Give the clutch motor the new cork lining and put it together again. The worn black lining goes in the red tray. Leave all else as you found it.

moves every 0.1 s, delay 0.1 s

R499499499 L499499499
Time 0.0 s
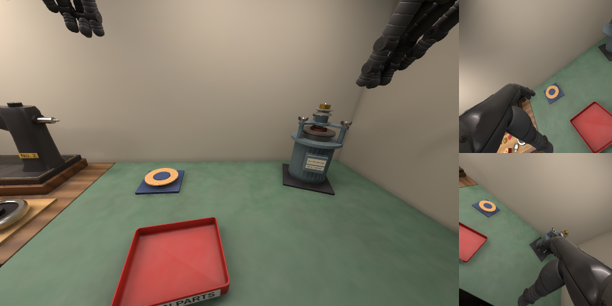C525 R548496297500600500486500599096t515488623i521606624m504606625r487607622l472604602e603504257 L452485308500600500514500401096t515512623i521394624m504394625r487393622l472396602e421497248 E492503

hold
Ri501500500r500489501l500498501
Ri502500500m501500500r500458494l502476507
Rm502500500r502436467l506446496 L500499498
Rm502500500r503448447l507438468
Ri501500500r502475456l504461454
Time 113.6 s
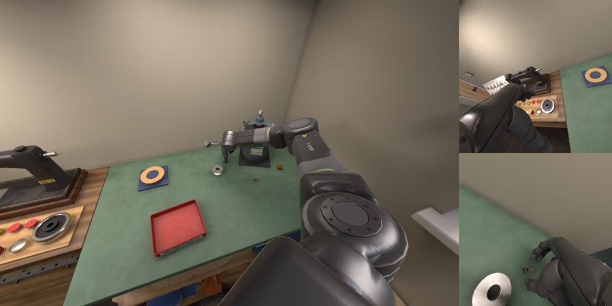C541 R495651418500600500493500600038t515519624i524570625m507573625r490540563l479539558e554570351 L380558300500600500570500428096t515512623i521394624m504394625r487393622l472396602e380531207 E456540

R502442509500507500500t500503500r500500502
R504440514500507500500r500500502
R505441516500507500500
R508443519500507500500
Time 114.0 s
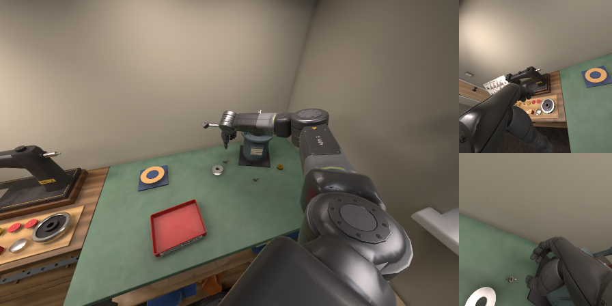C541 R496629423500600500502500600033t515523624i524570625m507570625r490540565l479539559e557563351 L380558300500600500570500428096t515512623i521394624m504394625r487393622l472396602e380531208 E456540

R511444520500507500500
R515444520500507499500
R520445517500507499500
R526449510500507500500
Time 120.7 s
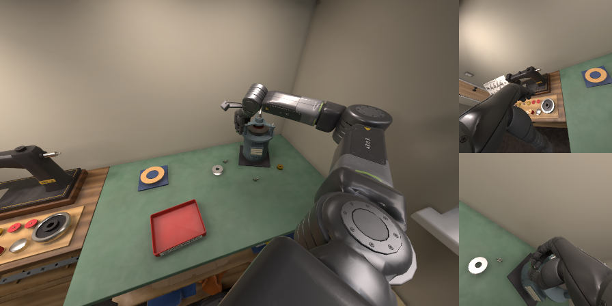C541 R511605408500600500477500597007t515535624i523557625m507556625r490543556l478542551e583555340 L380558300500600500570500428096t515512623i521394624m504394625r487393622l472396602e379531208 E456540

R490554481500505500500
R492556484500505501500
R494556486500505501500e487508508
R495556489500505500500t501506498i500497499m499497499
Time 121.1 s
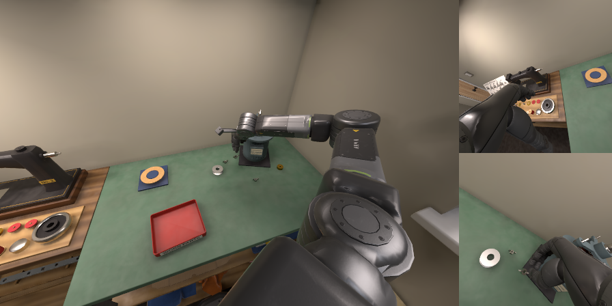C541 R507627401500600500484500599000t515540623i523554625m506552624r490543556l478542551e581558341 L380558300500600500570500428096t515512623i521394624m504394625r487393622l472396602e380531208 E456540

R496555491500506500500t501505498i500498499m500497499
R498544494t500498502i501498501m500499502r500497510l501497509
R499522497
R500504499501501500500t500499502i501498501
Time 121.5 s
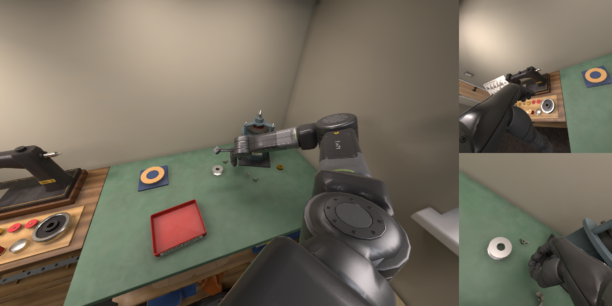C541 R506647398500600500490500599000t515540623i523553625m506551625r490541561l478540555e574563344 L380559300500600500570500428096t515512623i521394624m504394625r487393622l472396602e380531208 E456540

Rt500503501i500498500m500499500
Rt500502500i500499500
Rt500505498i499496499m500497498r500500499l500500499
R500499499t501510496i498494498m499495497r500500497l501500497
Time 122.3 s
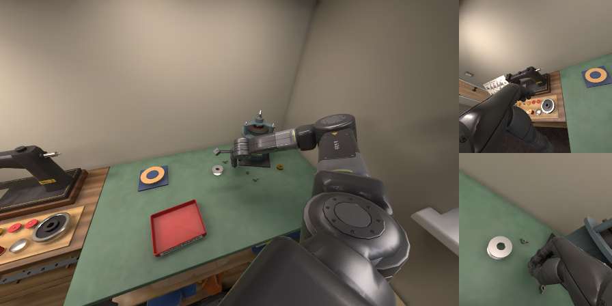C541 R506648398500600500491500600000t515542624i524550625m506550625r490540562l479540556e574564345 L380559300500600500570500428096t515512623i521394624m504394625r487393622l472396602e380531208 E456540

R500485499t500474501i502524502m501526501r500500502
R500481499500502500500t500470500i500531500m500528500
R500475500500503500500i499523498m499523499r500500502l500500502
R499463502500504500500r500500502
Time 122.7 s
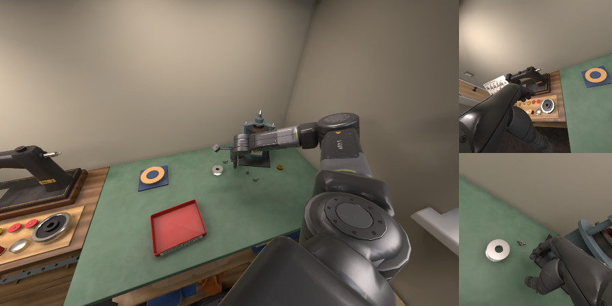C541 R506642398500600500493500600045t515516625i525576627m507576626r490540564l479539558e575562344 L380559300500600500570500428096t515512623i521394624m504394625r487393622l472396602e380531208 E456540

R499453504500504500500
R499447507500505500500
R499446510500506500500i500501500
R499446514500506500500
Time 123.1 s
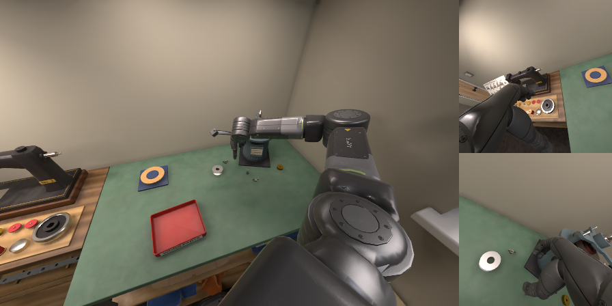C541 R506624401500600500499500600060t515510624i524584625m506585625r490540566l479539559e577559343 L380559300500600500570500428096t515512623i521394624m504394625r487393622l472396602e380531208 E456540

R500447518500505500500
R501448522500505500500
R504451526500506499500
R507454530500506499500e485487507 Le500500500
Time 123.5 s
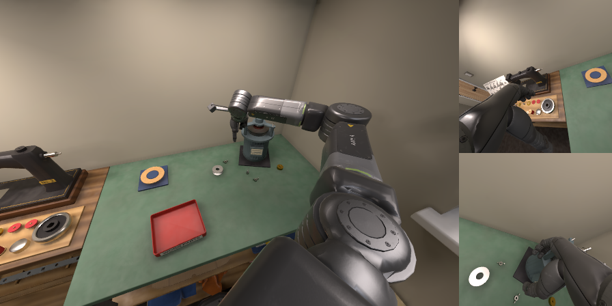C541 R506604409500600500507500600060t515509624i524584625m506585625r490540566l479539559e575556345 L380559300500600500570500428096t515512623i521394624m504394625r487393622l472396602e380531208 E456540

R513460533500506500500
R522466536501506500500
R531476535501506500500
R540487531501506500500
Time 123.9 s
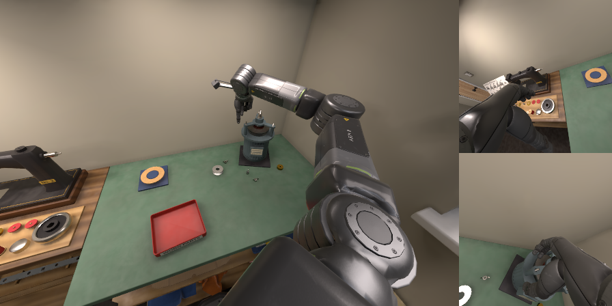C541 R513589423500600500515500599060t515510624i524584625m506585625r490540566l479539559e570551347 L380559300500600500570500428096t515512623i521394624m504394625r487393622l472396602e380531208 E456540

R545497524501506500500
R548505516501505500500
R543509508501504500500
R534511501500504500500
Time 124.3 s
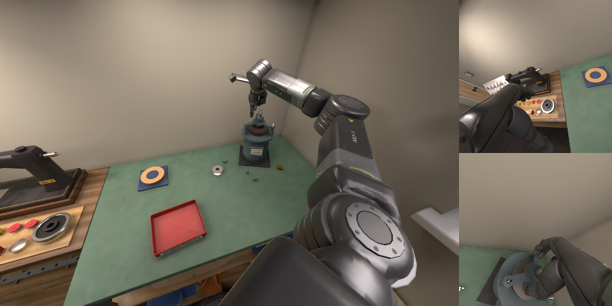C541 R530589432500600500522500598060t515510624i524584625m506585625r490540566l479539559e572551346 L380559300500600500570500428096t515512623i521394624m504394625r487393622l472396602e380531207 E456540

R520508498
R508504498
R502500499
hold
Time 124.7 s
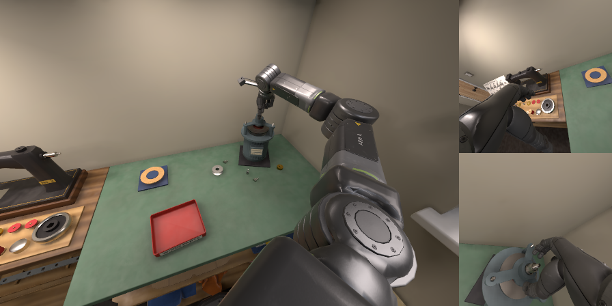C541 R537593433500600500525500597060t515510624i524584625m506585625r490540566l479539559e576553344 L380559300500600500570500428096t515512623i521394624m504394625r487393622l472396602e379531207 E456540

hold
R500502498t500503500i500497500m500498500
R500507498t500506500i500495500m500495500
R500510498i500495500
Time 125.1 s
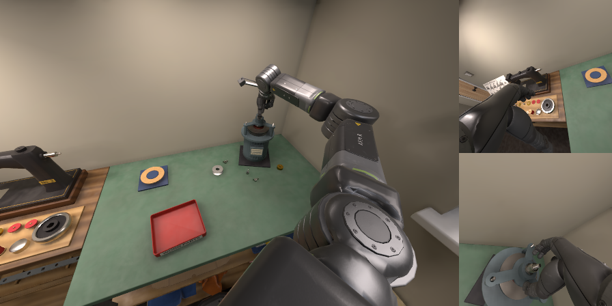C541 R537593433500600500525500597058t515511624i524583625m506584626r490540566l479539559e576553343 L380559300500600500570500428096t515512623i521394624m504394625r487393622l472396602e379531207 E456540

R500510499t500505500i500495500m500495500
R500509499501501499500t500504500i500495500m500495500
R500507498i500495500m500495500
R499503498500500500500t499504500i500495500m500495500
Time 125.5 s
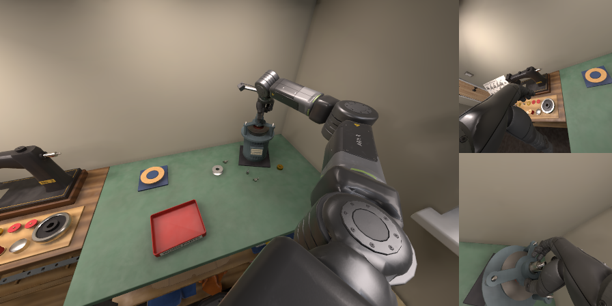C541 R537598433500600500525500597045t516517624i524577625m506577626r490540566l479539559e577554343 L380559300500600500570500428096t515512623i521394624m504394625r487393622l472396602e379531207 E456540

Ri500495500m500495500
Rt500504500i500495500m500495500
Rt500499500i500495500m500495500
Rt500501500i499500500m500499500
R500498498t501508498i499497499m500496498r500501499
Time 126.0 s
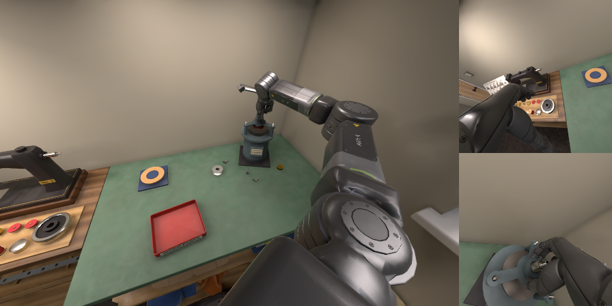C541 R537599433500600500525500597038t515518624i524571625m506571626r490540566l479539559e577554343 L380559300500600500570500428096t515512623i521394624m504394625r487393622l472396602e379531207 E456540

Rt501517497i499495499m500494498r500500497l500500497
Rt502522495i499491498m500491497
Rt501520496r500500497l501500497
R500497499t501520496i499490498m500489497r500500497l501501498
R500490499l501501498
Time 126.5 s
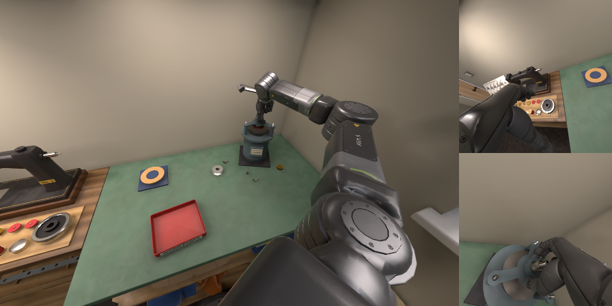C541 R537599433500600500525500597035t515521624i524571625m506571625r490540563l479539556e577554343 L380559300500600500570500428096t515512623i521394624m504394625r487393622l472396602e379531207 E456540

R500482498r500500497l500500498
R500472498t501520495l500500498
R500465498r500501497l500500498
R499463498
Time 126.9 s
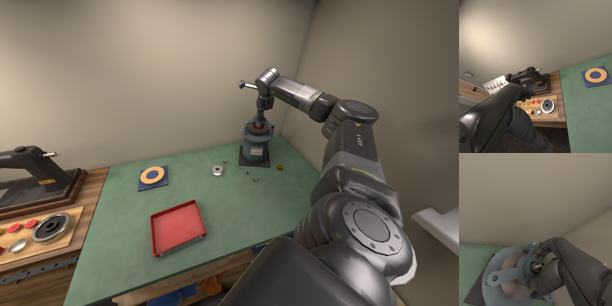C541 R537594432500600500525500597034t515521624i524570625m506571626r490540560l479540554e576553343 L380559300500600500570500428096t515512623i521394624m504394625r487393622l472396602e379531207 E456540

R499465498r500501498l500501498
R498469498
R494473497500499500500
R482479494500497500500r499501499l500501499e492490502
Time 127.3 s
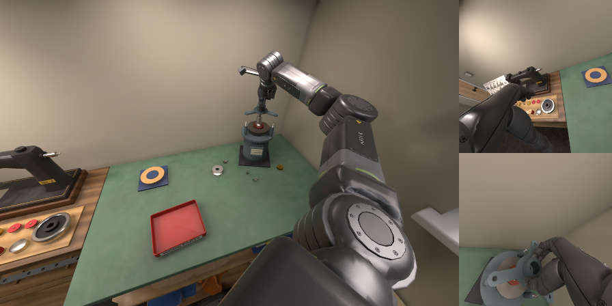C541 R537581433500600500525500597034t515521624i524570625m506571626r490541557l478541552e574551344 L380559300500600500570500428096t515512623i521394624m504394625r487393622l472396602e379531207 E456540

R469484491501495500500e489491505
R455490487501494500500
R446496485500493500500r500502499
R443503485500492500500
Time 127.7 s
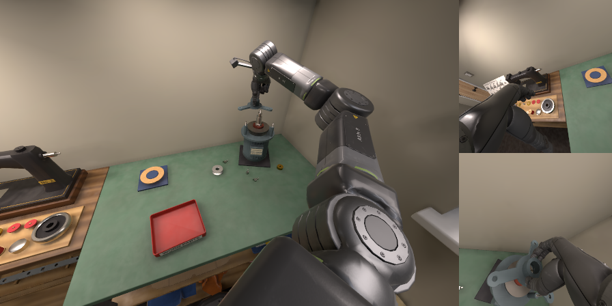C541 R526575430500600501520499598034t515521624i524570625m506571626r490542556l478542551e570547346 L380558300500600500570500428096t515512623i521394624m504394625r487393622l472396602e379531207 E456540

R443507485500492500500
R445512485500492500500
R446515485500492500500
R447519485500492500500
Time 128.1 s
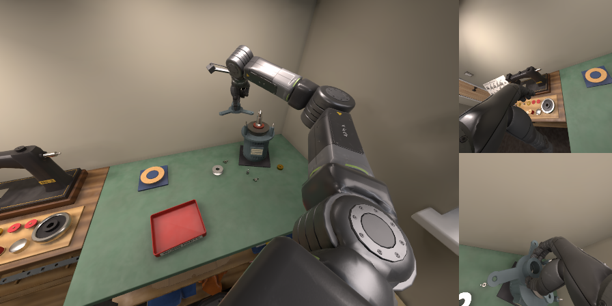C541 R504579424500600500509500600034t515521624i524570625m506571626r490543556l478542551e561547349 L380559300500600500570500428096t515512623i521394624m504394625r487393622l472396602e380531207 E456540

R448521485500492500500
R450525486500492500500
R452529487500492500500
R455533488500492501500
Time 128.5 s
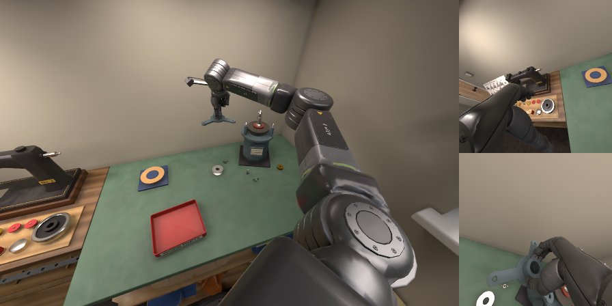C541 R483589419501600500498500600034t515521624i524570625m506571626r490543556l478542551e551550352 L380559300500600500570500428096t515512623i521394624m504394625r487393622l472396602e380531207 E456540

R457536488500492501500
R461539489500492500500
R464543490501492500500
R469546491501492500500
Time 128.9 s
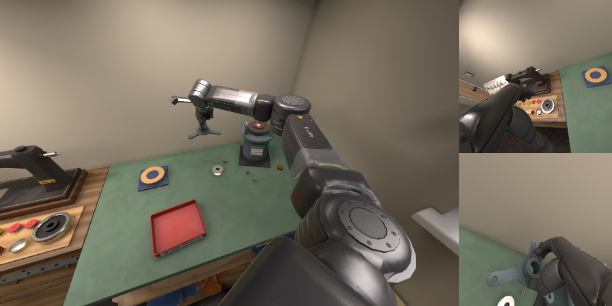C541 R466604415500600500487500599034t515521624i524570625m506571626r490543556l478542551e540555354 L381559300500600500570500428096t515512623i521394624m504394625r487393622l472396602e380531207 E456540

R473548491500492501500
R477550493500492501500
R481552494500492500500
R486554495501492500500
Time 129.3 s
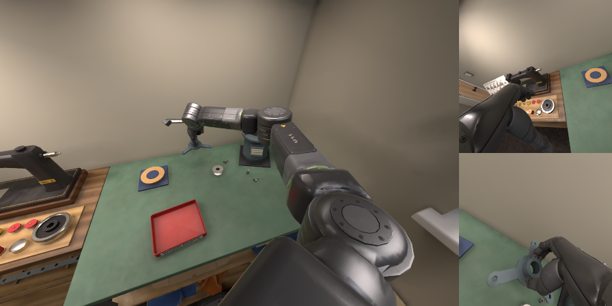C541 R455624412500600500476500597034t515521624i524570625m506571626r490543556l478542551e532563353 L381559300500600500570500428096t515512623i521394624m504394625r487393622l472396602e380531207 E456540

R489553496501492500500
R494545497501494501500
R497535498500495501500
R500524499500497500500
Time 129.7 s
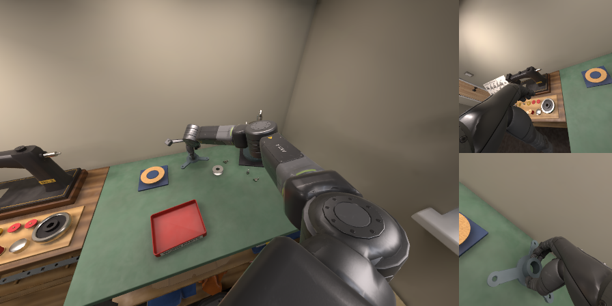C541 R450647411500600500466500594034t515521624i524570625m506571626r490543556l478542551e524575350 L381559300500600500570500428096t515512623i521394624m504394625r487393622l472396602e380531207 E456540

R499518498500497500500
R500513499
R500511498
hold
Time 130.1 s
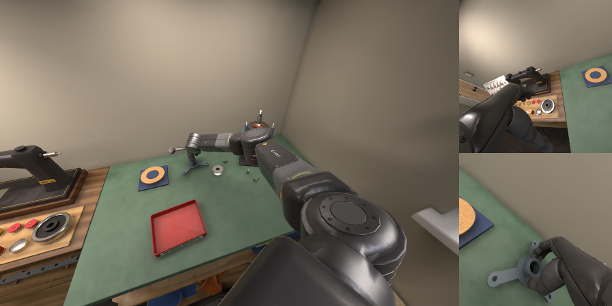C541 R450655411500600500462500593034t515521624i524570625m506571626r490543556l478542551e522578349 L381559300500600500570500428096t515512623i521394624m504394625r487393622l472396602e380531207 E456540

R501500499
R501499499
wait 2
Rt500510498i500495499m500495498
Rt500499500i500499500m500499500
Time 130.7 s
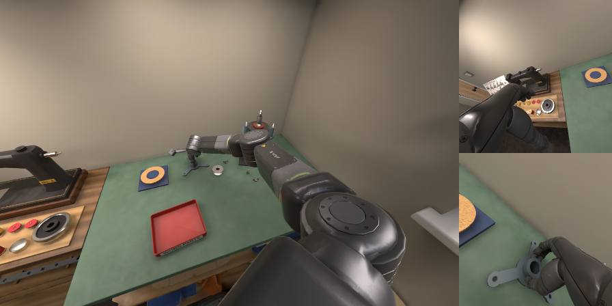C541 R450657411500600500462500593037t515519625i524571626m506572626r490543556l478542551e522579349 L381559300500600500570500428096t515512623i521394624m504394625r487393622l472396602e380531207 E456540

Ri500501500m500501500
Rt500499500i500502500m500502500
Rt500499500i500503500m500502500
R501497499t500498500i500503500m500503500
R501489499t500492500i500508500m500508500r500498504l500499503
R501478500501501500500t500494500
R506467505501503500500r500498507l501498506
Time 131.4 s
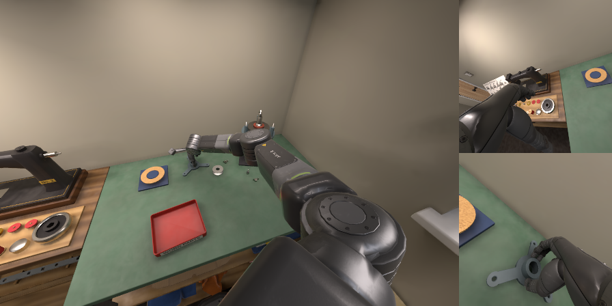C541 R450653412500600500463500593051t515513625i524578626m506579626r490542558l478541553e523577350 L381559300500600500570500428096t515512623i521394624m504394625r487393622l472396602e380531207 E456540

R512461510500505500500r500500504l500499503
R521456518500508500500r500500504l500500503
R528456522500509500500i499501500r500500502l500500502
R534457524500509500500r500500502
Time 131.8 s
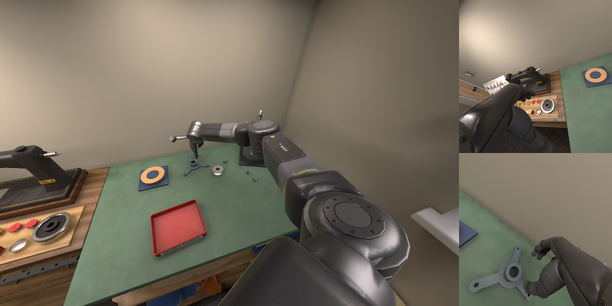C541 R455639417500600501470499595053t515512625i524580625m506581626r490541563l478540557e527572352 L381559300500600500570500428096t515512623i521394624m504394625r487393622l472396602e380531207 E456540

R538459524500509500500r500500502
R540460522500509500500l501500501
R542461520500509500500r500499501
R544462518500509500500r500499501
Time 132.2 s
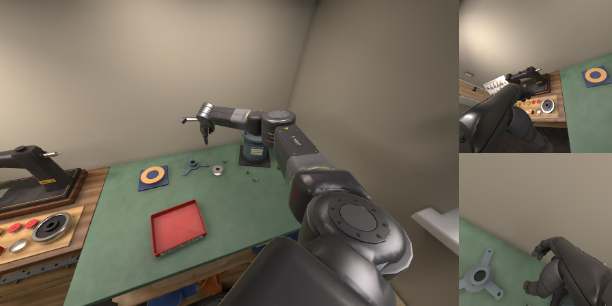C541 R470624426500600500482500598054t515512624i523581625m506581626r490541565l479540558e536564353 L381559300500600500570500428096t515512623i521394624m504394625r487393622l472396602e380531207 E456540

R545464516500509500500l500499501e523482500
R546464514500510500500
R547464512500509499500
R549465510500509499500
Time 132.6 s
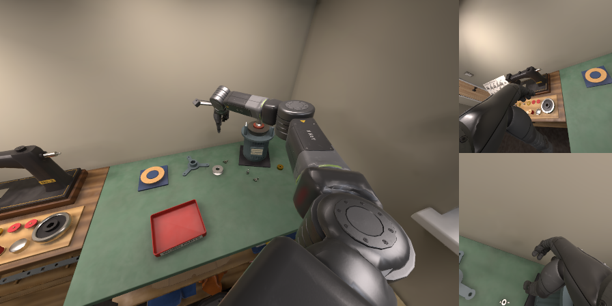C541 R490608434500600500497500600054t515512625i523581625m506581626r490540566l478539559e548556353 L381559300500600500570500428096t515512623i521394624m504394625r487393622l472396602e380531207 E456540

R550466507500509500500
R551468504500510500500
R552469501500510500500
R552470498500509500500
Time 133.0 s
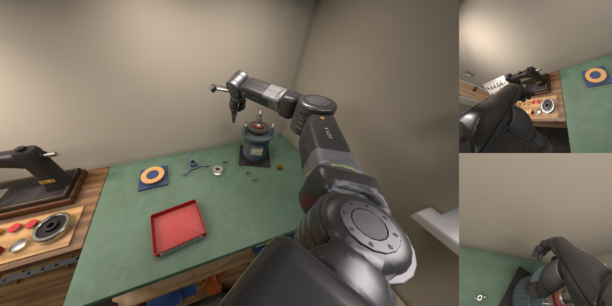C541 R508597436500600500508500600054t515512625i523581625m506581626r490540566l478539559e556553351 L380558300500600500570500428096t515512623i521394624m504394625r487393622l472396602e380531207 E456540

R553472495500509500500
R551476492500508499500
R547481490500508499500
R537489490500506500500
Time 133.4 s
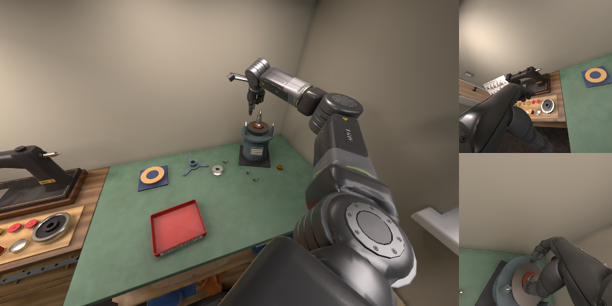C541 R530587434500600500521499598054t515512625i523581625m506581626r490540566l478539559e571551346 L380558300500600500570500428096t515512623i521394624m504394625r487393622l472396602e379531207 E456540

R525498492500505500500
R512501495
R504500497
hold
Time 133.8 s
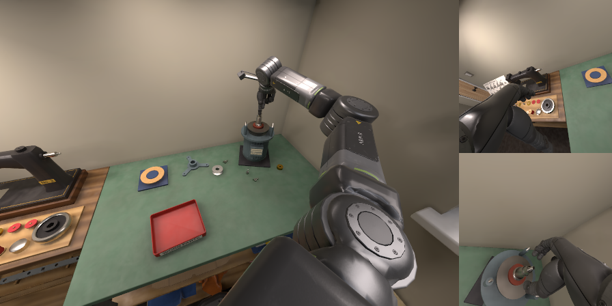C541 R537587433500600500525500597054t515512625i523581625m506581626r490540566l478539559e575551344 L380558300500600500570500428096t515512623i521394624m504394625r487393622l472396602e379531207 E456540

hold
hold
R500503498t500505500i500495500m500494500
R500507498
R500512499t500505500i500495500m500494500
